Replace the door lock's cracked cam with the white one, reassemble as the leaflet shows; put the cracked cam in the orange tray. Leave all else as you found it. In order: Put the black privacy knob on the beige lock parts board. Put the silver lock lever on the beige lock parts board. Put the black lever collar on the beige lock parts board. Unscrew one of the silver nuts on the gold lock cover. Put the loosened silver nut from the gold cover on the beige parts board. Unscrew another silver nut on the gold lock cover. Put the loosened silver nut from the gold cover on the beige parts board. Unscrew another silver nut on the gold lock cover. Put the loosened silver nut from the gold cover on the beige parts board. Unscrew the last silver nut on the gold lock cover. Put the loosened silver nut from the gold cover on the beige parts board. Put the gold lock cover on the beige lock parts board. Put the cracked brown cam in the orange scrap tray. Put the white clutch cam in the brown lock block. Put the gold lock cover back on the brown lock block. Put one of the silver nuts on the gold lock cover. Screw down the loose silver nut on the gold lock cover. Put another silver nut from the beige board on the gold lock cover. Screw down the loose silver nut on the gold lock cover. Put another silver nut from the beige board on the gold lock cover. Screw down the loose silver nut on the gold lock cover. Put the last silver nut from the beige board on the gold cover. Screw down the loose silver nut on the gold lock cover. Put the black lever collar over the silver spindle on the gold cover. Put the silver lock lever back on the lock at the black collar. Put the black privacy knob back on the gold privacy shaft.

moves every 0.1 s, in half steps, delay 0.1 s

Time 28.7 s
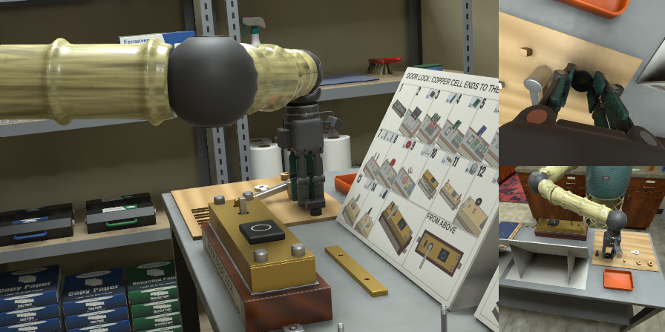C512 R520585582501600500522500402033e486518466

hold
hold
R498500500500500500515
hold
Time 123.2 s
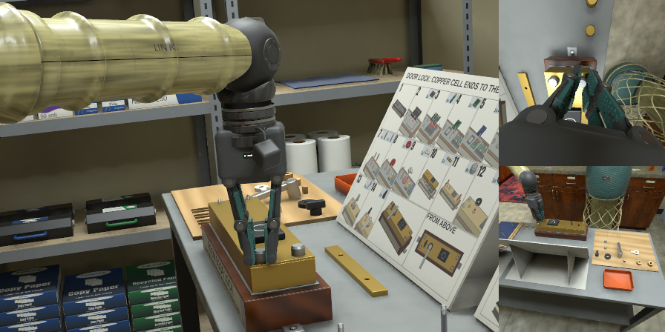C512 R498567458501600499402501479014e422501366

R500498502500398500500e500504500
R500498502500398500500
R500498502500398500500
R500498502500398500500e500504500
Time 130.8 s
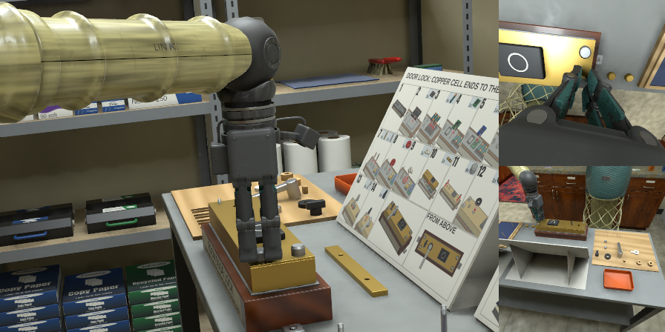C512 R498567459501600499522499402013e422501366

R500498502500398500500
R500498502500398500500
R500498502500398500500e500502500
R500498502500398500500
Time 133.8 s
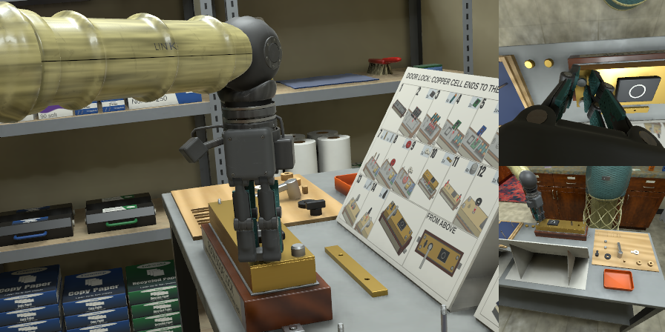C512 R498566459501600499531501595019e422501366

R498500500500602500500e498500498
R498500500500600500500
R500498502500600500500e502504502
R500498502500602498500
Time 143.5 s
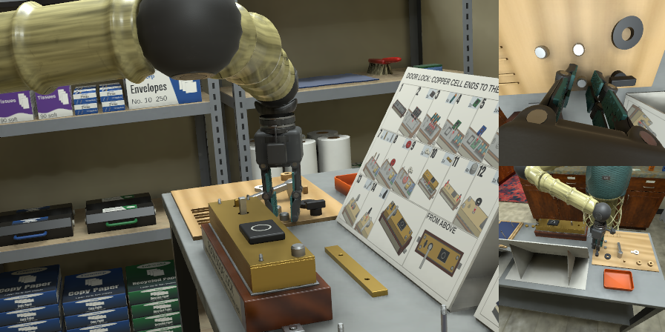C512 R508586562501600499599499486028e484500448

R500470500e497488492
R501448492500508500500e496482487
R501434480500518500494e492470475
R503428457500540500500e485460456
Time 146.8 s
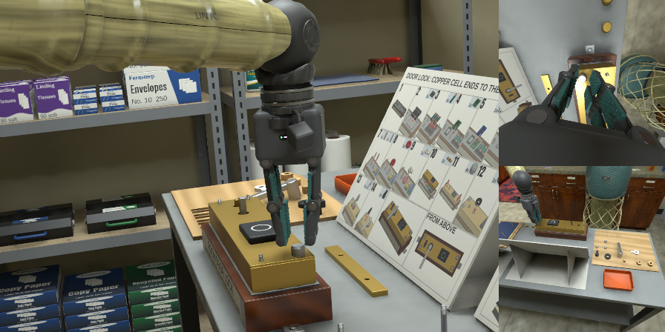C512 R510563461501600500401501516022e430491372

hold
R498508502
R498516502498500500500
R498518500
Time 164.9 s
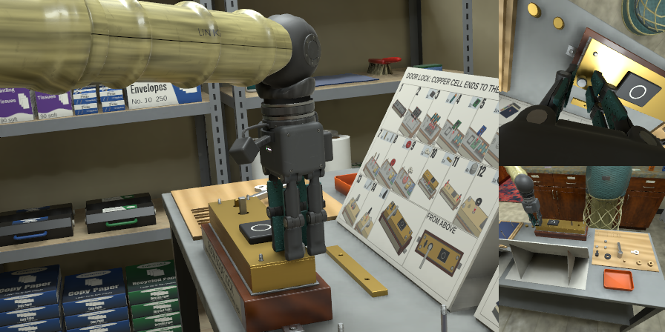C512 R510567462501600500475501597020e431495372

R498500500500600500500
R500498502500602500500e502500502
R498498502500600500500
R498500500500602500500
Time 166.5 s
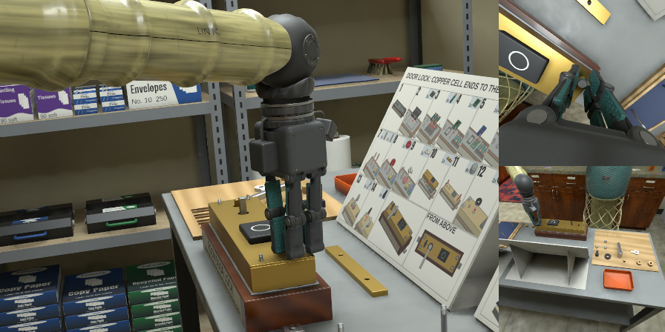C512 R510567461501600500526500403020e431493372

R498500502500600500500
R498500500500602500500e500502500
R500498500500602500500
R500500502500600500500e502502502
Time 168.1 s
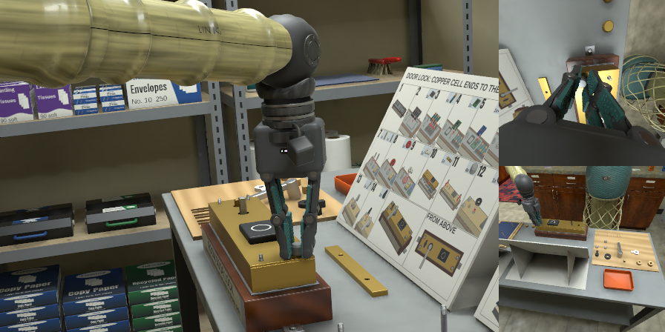C512 R510567461501600500401501515013e431493372

R500498502500440500500
R500498502500410500500e500500500
R500498502500400500500
R500498502500398500500e497504496
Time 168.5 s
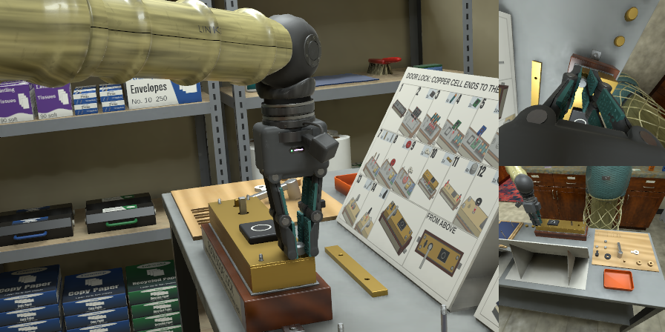C512 R510567461501600499412500452013e431493372

R500498502500398500500
R500498502500398500500
R500498502500398500500e497504496
R500498502500400500500
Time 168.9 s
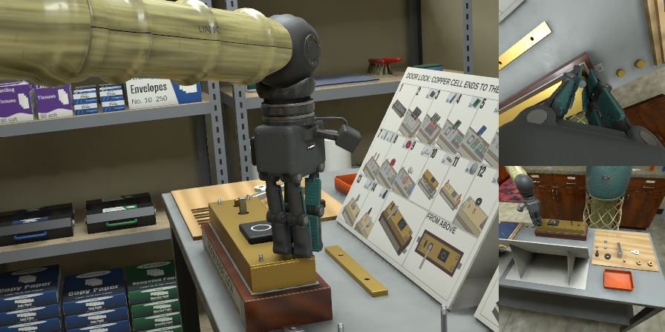C512 R510567461501600499461500408013e431493372

R500498502500398500500
R500498502500398500500e497504496
R500498502500398500500
R500498502500398500500
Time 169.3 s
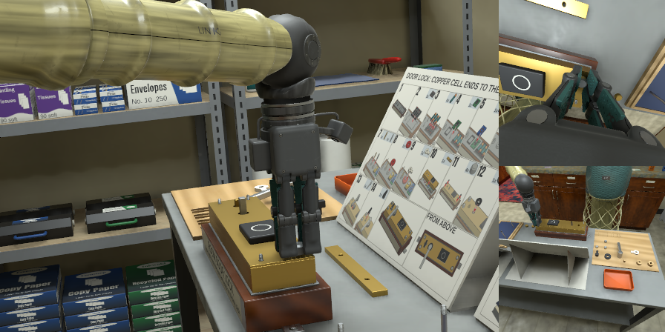C512 R510567461501600499545499411013e431494372

R500498502500398500500e500502500
R500498502500398500500
R500498502500398500500e497506496
R500498502500398500500
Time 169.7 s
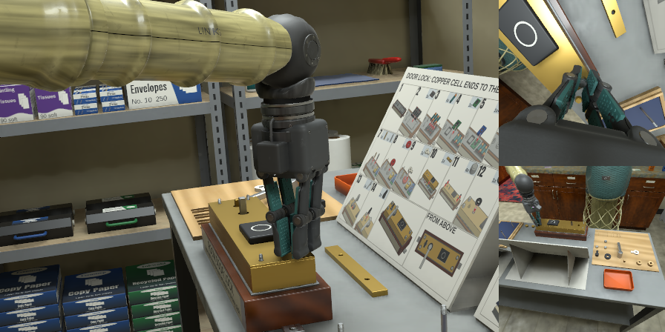C512 R510567461501600499594499466013e431494372

R500498502500398500500
R500498502500398500500e500504500
R500498502500398500500
R500498502500398500500
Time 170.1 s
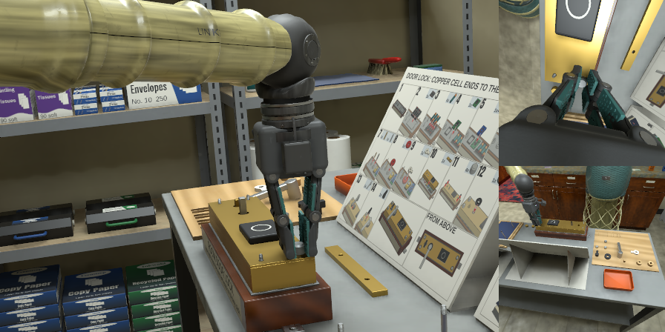C512 R510567461501600500595499532013e431495371

R500498502500398500500e502504502
R500498502500398500500
R500498502500398500500
R500498502500398500500e502504502
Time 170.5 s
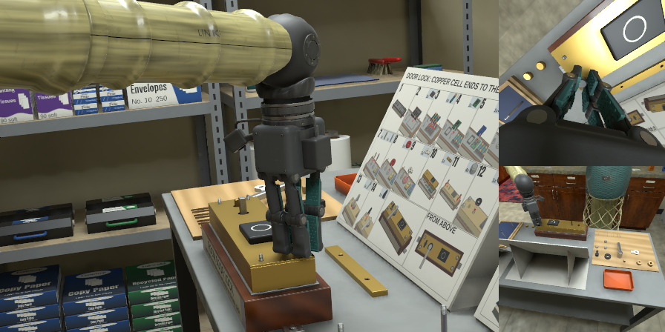C512 R510567461501600500546500589013e431495372

R500498502500398500500
R500498502500398500500
R500498502500400500500e500500500
R500498502500432500500
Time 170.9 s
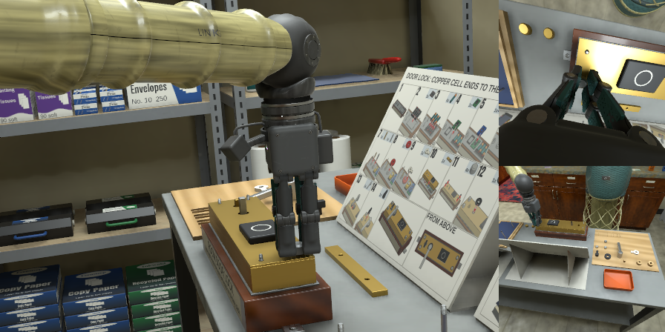C512 R510567461501600500466501594013e431495371

R500498502500474500500
hold
R500498502500500500500
hold
R500498502500502500514
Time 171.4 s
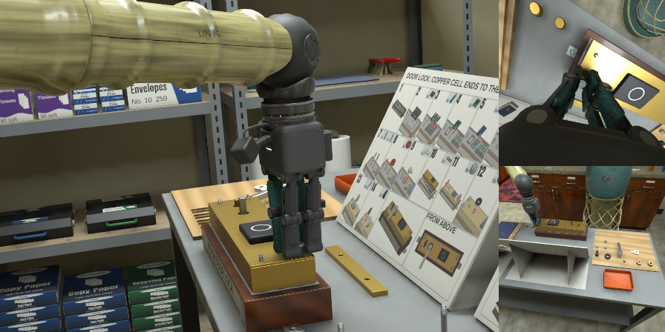C512 R510567461501600500461501592013e431495371

R500498502500504500506
R500498502500508500500
R498500502500538500500
R498500500500576500500e500502500
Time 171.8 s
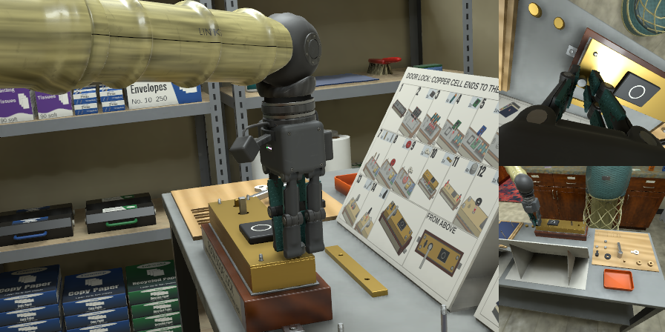C512 R510567461501600500472501596019e431495372

R498500500500596500500
R498500502500600500500e500500500
R500500502500602500500
R500500502500602500500e502502502
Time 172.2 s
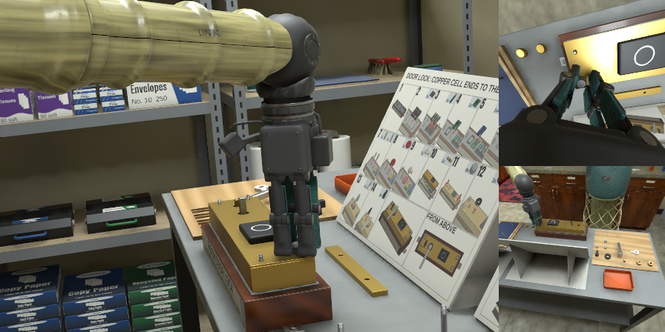C512 R510567461501600500544500590019e431495372

R500498500500602500500
R498498500500602500500
R498498500500602500500e498500498
R498498502500602500500
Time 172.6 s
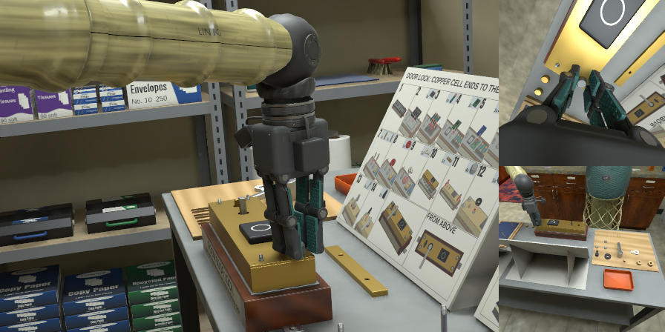C512 R510567461501600500597499525019e431494371

R500500502500602500500e500500500
R500500502500602500500
R500498500500602500500e500502500
R500498500500602500500
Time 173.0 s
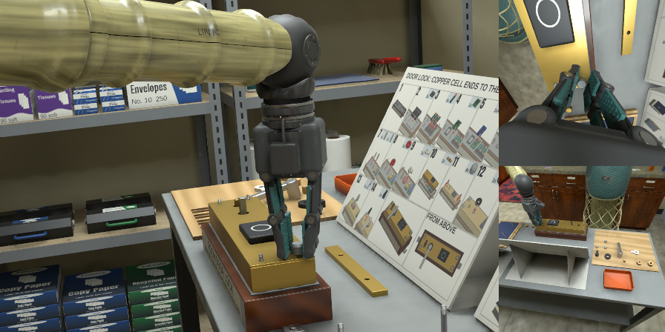C512 R510567461501600500591499460019e431494371

R498500500500602500500
R498498502500602500500e500500500
R498498502500600500500
R500500502500600502500
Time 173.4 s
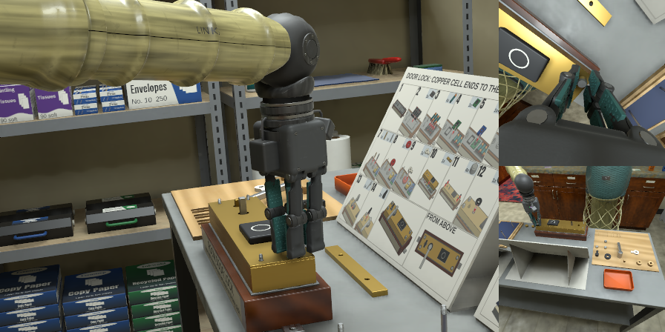C512 R510567461501600500530500405019e430494371

R500500502500600502500e502498502
R500500502500602500500
R498500500500602500500e500502500
R498498500500602500500
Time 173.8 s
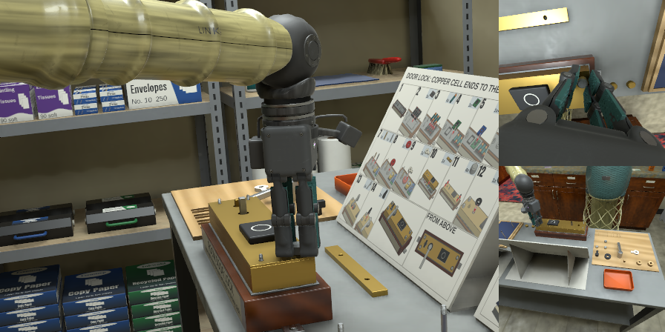C512 R510567461501600500455500411019e431493372

R500498500500602500500e500500500
R500498502500600500500
R500500502500602500500e500500500
R498500502500602500500
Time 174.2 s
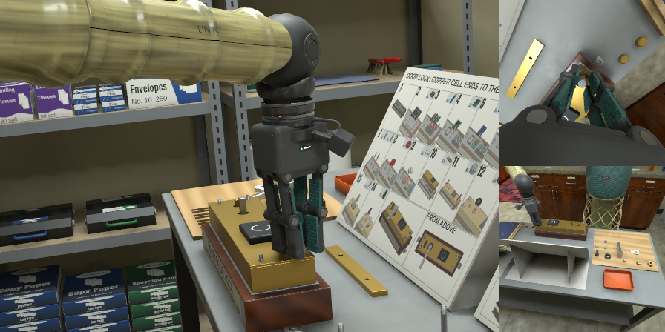C512 R510567461501600500409501458019e431493372

R498498502500600500500
R500498502500588500500e500498500
R500498500500552500500
R500500500500516500481
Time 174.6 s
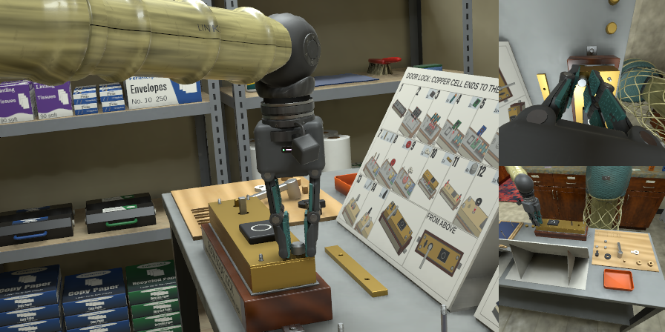C512 R510567461501600500401501516019e431493372

R500500500500502500500
R498500502
hold
R500498502500486500500
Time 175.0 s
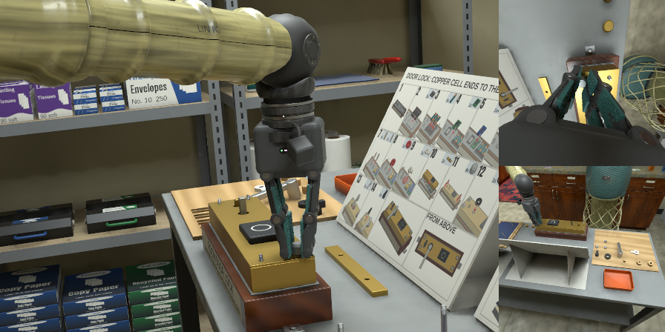C512 R510567461501600500401501517013e431493372

R500498502500448500500
R500498502500414500500e502504502
R500498502500400500500
R500498502500398500500e500508498
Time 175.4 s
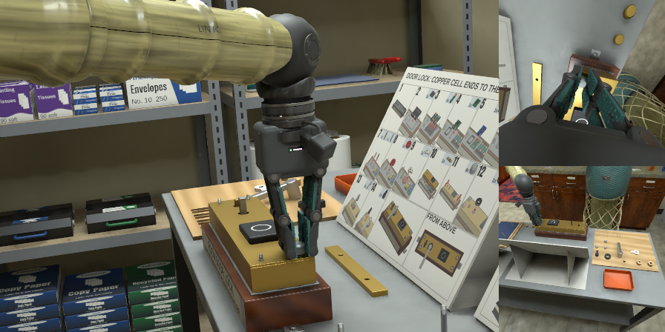C512 R510567461500600500407500463013e431493372

R500498502500398500500
R500498502500398500500
R500498502500400500500
R500498502500398500500e497506496
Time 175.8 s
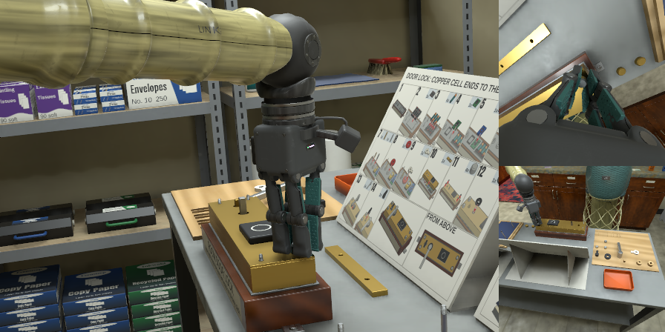C512 R510567461500600500458500409013e431493372

R500498502500398500500
R500498502500398500500
R500500502500398500500e497502496
R500500502500398500500
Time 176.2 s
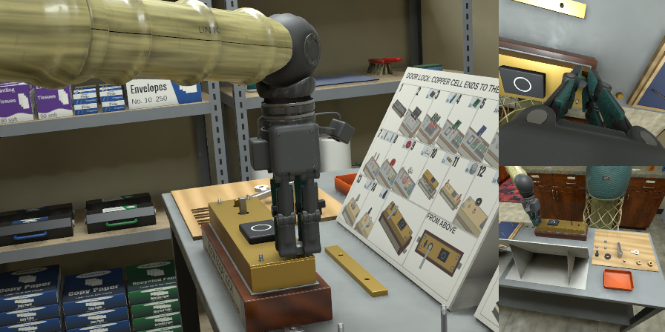C512 R510567461500600499533499405013e431494372

R500500502500398500500
R500500502500398500500e497508496
R500500502500398500500
R500500502500398500500
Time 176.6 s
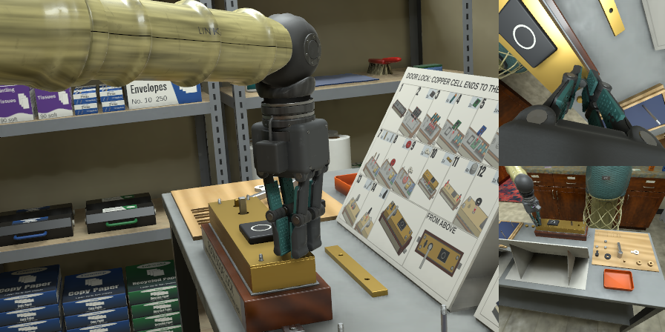C512 R510567461501600499593499463013e431494372

R500500502500398500500
R500500502500398500500e497506496
R500500502500398500500
R500500502500398500500
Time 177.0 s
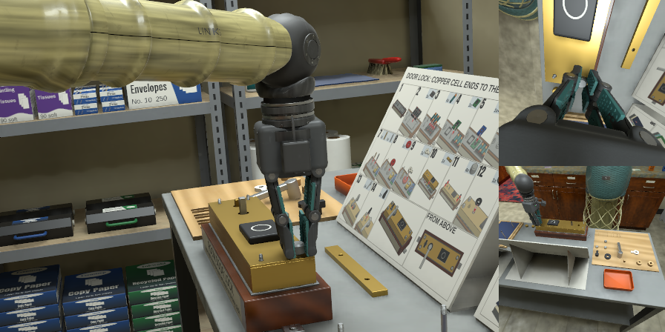C512 R510567461501600499592500538013e431495372

R500500502500398500500e500502500
R500500502500400500500
R500498502500398500500e497506496
R498498502500398500500
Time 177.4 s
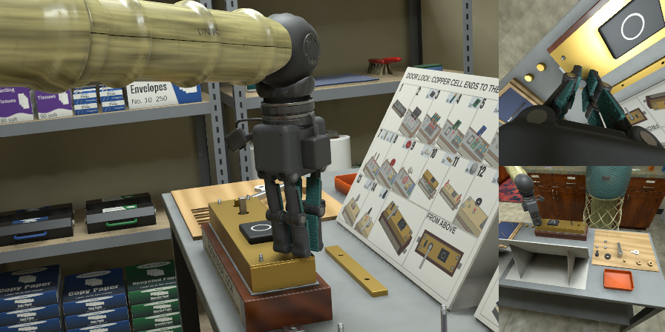C512 R510567461501600499549500587013e431495372

R498498502500400500500
R500496502500398500500e500502500
R500494502500398500500
R498496502500424500500
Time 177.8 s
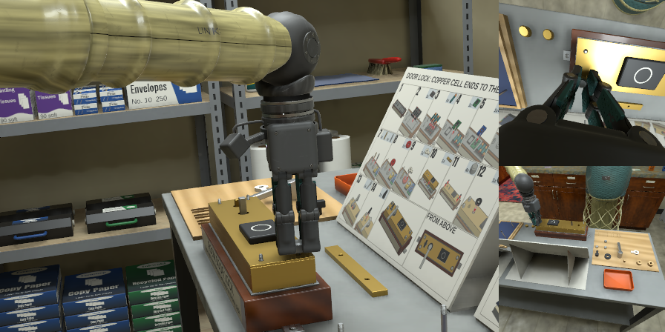C512 R510566461501600500476501597013e431495371

R498498502500466500500
R500500502500492500500
hold
R500498500500500500506
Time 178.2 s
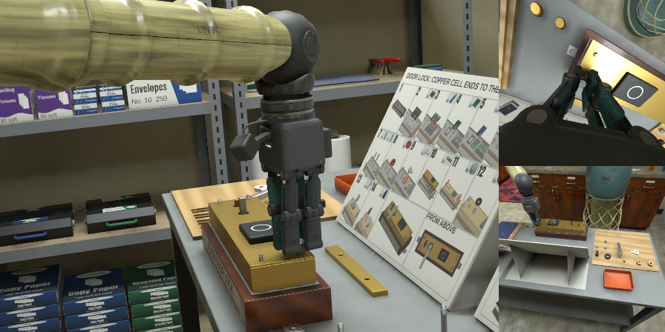C512 R510566461501600499461501592013e431495372

R498490502
R499478504500502500500
R497462519500510500500e507496505
R492448540500524500500e516486513
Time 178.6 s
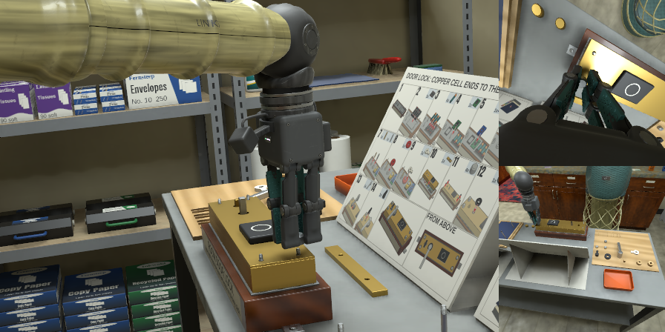C512 R509560464501600500466500594013e431494372

R488452565500538500500e533476529
R487462583500546500500e545470541
R487476591500552502500e553474548
R485486596500556502500e556476554
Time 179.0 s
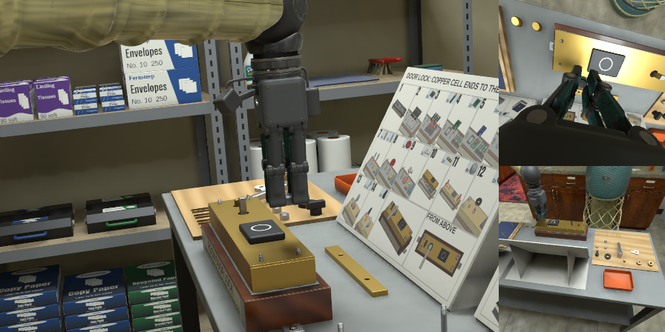C512 R507553482500600500501500600013e440488380

R485492594500556500500e554476556
R485496596500556500500e552480554
R484500598502556500500e553482560
R483506596500556500500e554484566
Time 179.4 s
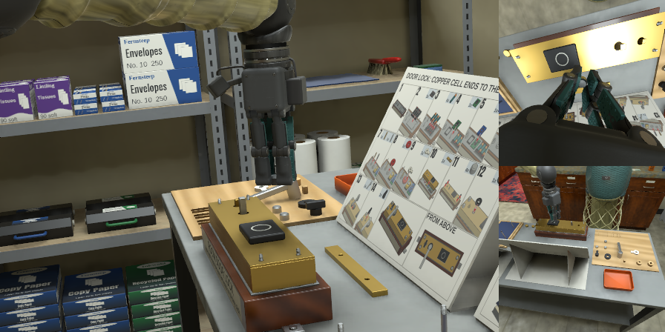C512 R504552500501600499537500593013e452483392

R483508594500556500500e549484565
R483512596502556500500e548486567
R485514594502556500500e546488571
R485516592500556500500e547492577
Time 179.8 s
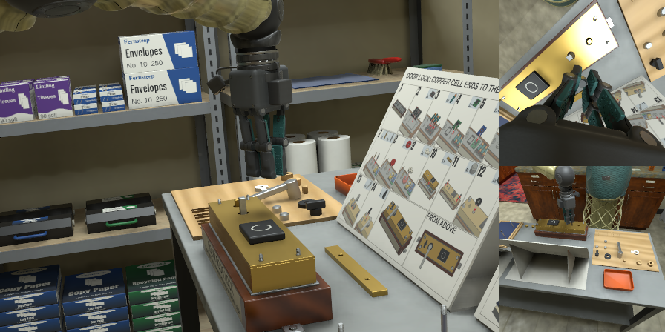C512 R501555520500600500572500569013e463480408

R485520594500554500500e545494578
R487524591502554498500e542496582
R484530590502554498500e538498581
R484534588502552500500e536502581
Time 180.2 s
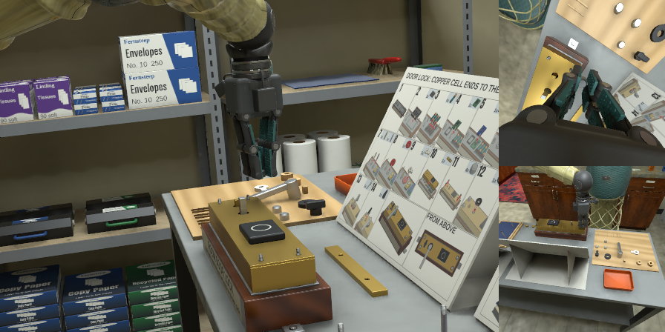C512 R498560540501600499594499535013e472479425

R488542585500550500500e536510581
R489550579500548500500e531514580
R490562560502536500500e525524563
R492572540502524500500e519534541
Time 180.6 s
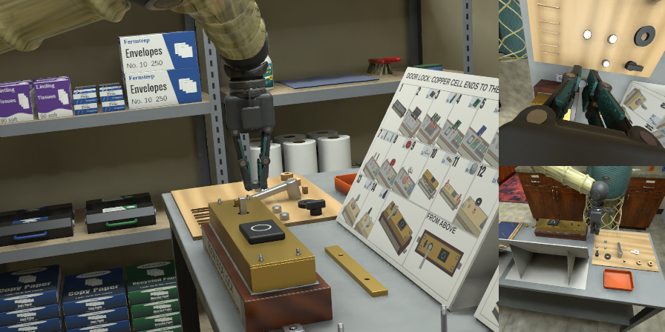C512 R495573558500600499600500500013e479482442

R495570519502512500500e514538524
R499558504e508530513
R500540500e505522503
R500524498e502514502
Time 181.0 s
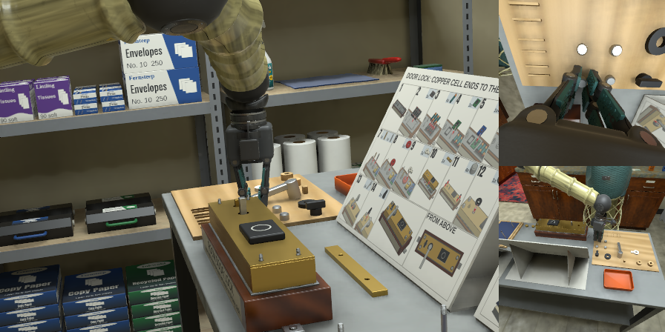C512 R495584559500600500600500497013e482489446

R500514498e502510498
R500508500
R500504500
hold
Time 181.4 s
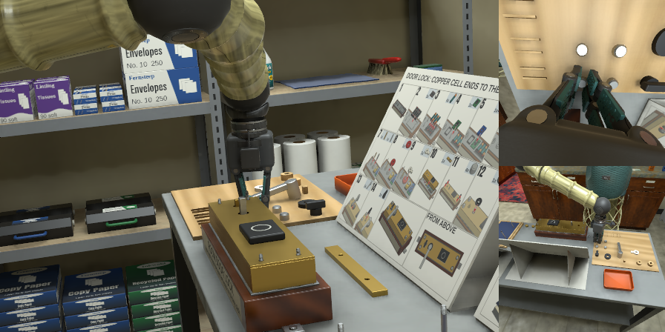C512 R495586559501600500600499497013e482490446

hold
R498502500500500500515
hold
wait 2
R500502500
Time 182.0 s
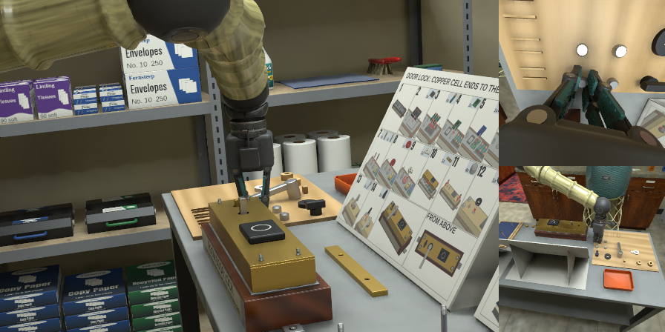C512 R495586559501600500600499497015e482490446

hold
hold
hold
R500498500
R500488500
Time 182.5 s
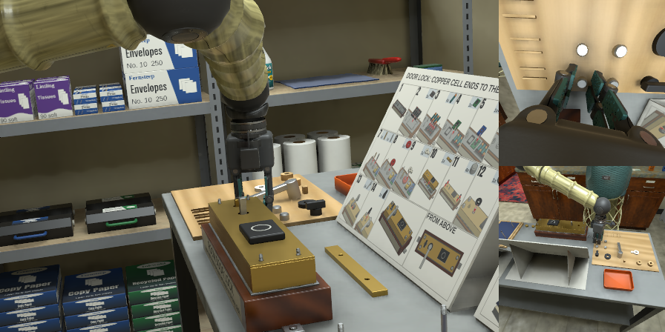C512 R495586559501600500600499497029e482490446

R500470500
R499444496e492472487
R500426486500498500540e486464476
R500418464500496500540e478460455
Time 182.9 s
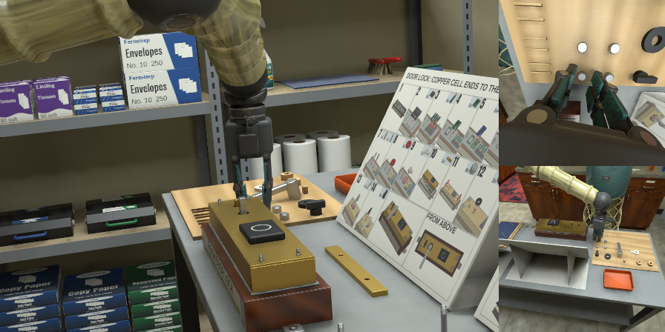C512 R495575558501600500600499497030e480484443

R500418441500494500540e471460434
R501426423500492500540e465468421
R502438413498490500534e459474413
R501448407498488502500e457486414
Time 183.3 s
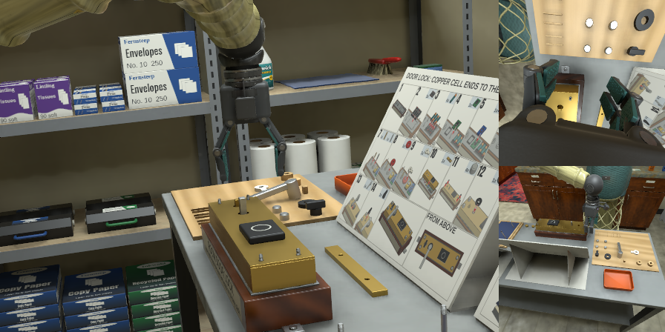C512 R495558540501600500600499504102e472477427

R502456404498488502500e452490409
R504466400500488500500e448498409
R501472396498488500500e444504408
R500482392498488500500e440510409
